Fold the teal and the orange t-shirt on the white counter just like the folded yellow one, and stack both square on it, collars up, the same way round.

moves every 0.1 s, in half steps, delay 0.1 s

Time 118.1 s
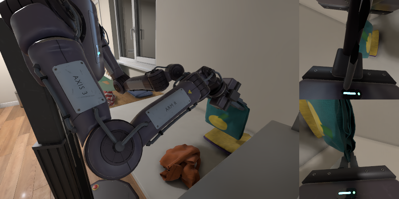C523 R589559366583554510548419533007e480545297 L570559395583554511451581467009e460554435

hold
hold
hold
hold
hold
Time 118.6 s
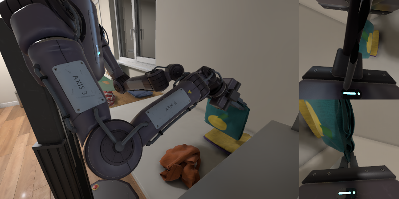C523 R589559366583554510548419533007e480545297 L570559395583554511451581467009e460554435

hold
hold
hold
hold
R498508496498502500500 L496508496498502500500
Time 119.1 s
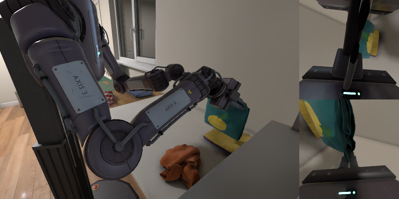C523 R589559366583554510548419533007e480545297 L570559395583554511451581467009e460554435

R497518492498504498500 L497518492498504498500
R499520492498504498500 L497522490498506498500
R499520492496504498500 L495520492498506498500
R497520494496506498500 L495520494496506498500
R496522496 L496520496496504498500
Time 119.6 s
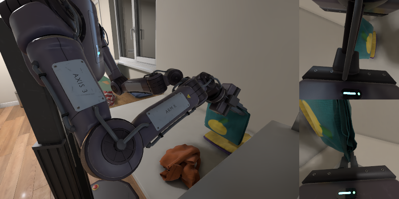C523 R590564363584553506549419533007e481543295 L570564392584554506451581468009e456556435

R496522496498504500500 L496522498498504498500
R496524496 L496522498
R496522498 L496524500
R496526500 L496526500
R496524500 L496524500
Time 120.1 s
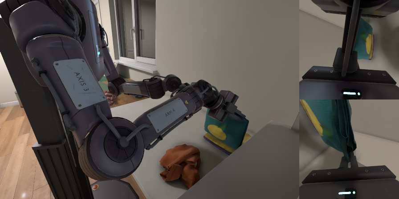C523 R589571362585553504549419533007e481543294 L570571392585553504451581468009e452558435

R496522502 L496520502
R496518502 L496518502
R498516504498500500500 L498516502498500502500
R503512508496500504500 L503512506496500504500
R509510509497500506500 L509510509497500506500
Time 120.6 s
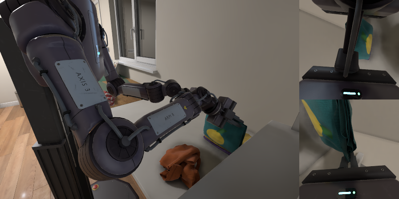C523 R589577363584554503550420533007e481543295 L570576392584554503450580467009e450559435

R515508513497500506500 L515510515497500506500
R520508516496500504500 L518508517494500505500
R520508516494500505500 L518508517494500505500
R517508515495500507500 L517508515497500506500
R515506515497500506500 L515508513497500506500
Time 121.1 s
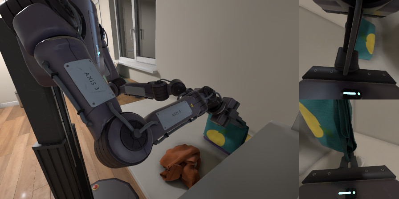C523 R595580366581558501554424536007e485544301 L575580395581558501446576464009e452558434

R513506513496500504500 L513508513496502504500
R513508513496500504500 L513508515496500504500
R513510515498500504500 L515506513496500504500e518492502
R515508513498500504500 L515508513496500504500e521492508
R515508513496500504500 L515508515496500504500e519492506
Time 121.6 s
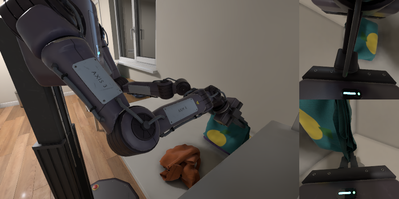C523 R600583369578562500558428538007e489544308 L580582398578562499442572462009e455557433

R515508513496500504500 L513508515496500504500
R513506513496500504500 L513508513
R513508513496500504500 L513508513496500504500
R513506513496500504500 L513506511496500504500
R507504507 L507504507
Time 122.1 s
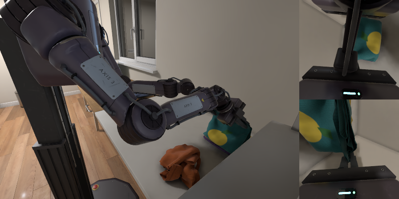C523 R604585372576565498561431540007e493542315 L585585402576565498439569460009e458555434

L500500504
hold
hold
hold
hold
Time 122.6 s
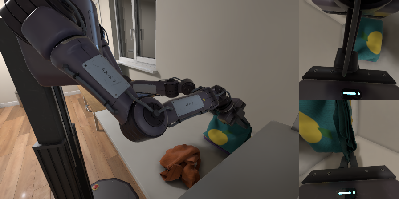C523 R605586373575566497561432540007e494542317 L586586402575566497439568460009e459555433

hold
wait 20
R498498502
R503502506498500502500 L503502506498500502500
R509506509496500504500 L509506511496500504500
R513508513496500504500 L513508511496500504500
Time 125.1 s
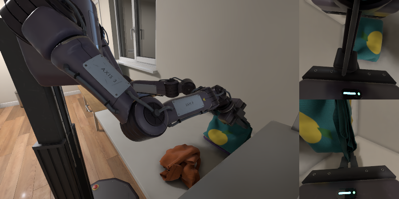C523 R606586373575566497562432541007e494542318 L586586403575566497439568459009e459555433

R513506513496500504500 L513508513496500504500
R511506511496500504500 L511508511496500504500
R511506509496500504500 L511506511496500504500
R509506511496500504500 L511506511496500504500
R511506511496500504500 L511508511496500504500
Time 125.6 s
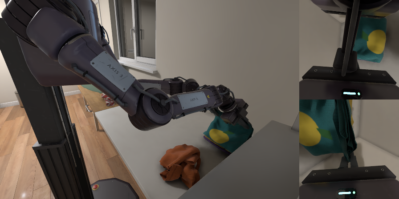C523 R610589376572569495564436543007e498539325 L591589406572569495436564457009e463552432

R511508511496498504500 L511508511498500504500
R509506511 L511506511498500504500
R505502506498500502500 L505502508
L498498502
hold
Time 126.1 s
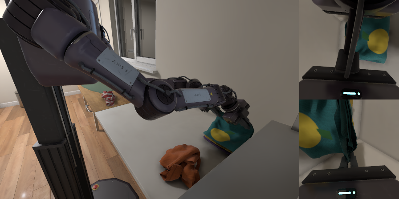C523 R613591379569572494566440545007e501535332 L594591408569572494434560456009e467550432

hold
hold
hold
hold
L496498500
hold
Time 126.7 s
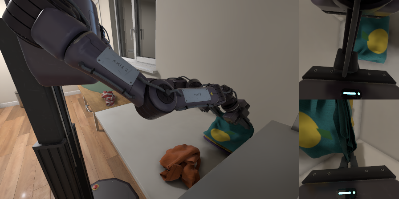C523 R613591379569572494566440545007e501535332 L594591408569572494434560456009e467550432

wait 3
R496498498 L496498500
R494498499 L494498499 B501500500
B502501500
R496496498
hold
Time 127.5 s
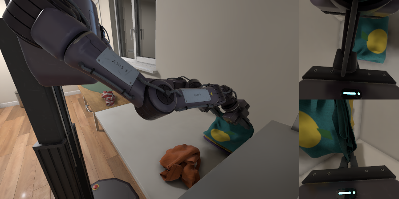C523 R613591379569572494566440545007e501536331 L593591408569572494434561456009e467550432

hold
hold
hold
R496498500
L498498500
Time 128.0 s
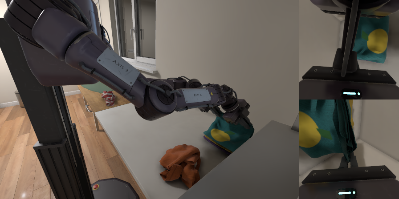C523 R613591379569572494566440545007e501536331 L594591408569572494434560456009e467550432

hold
hold
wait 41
R494498501 L494498501
R490498499 L490498501 B503500500
R486498497 L488498499 B506500500
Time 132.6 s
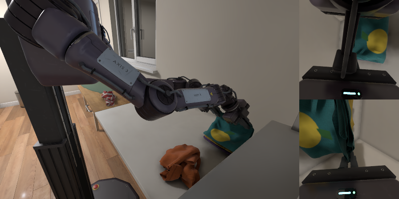C523 R613591379569572494566440545007e501536331 L593591408569572494434560456009e466550432

R488498497 L490498499 B506500500
R494500499 L492500501 B504500500
hold
hold
hold
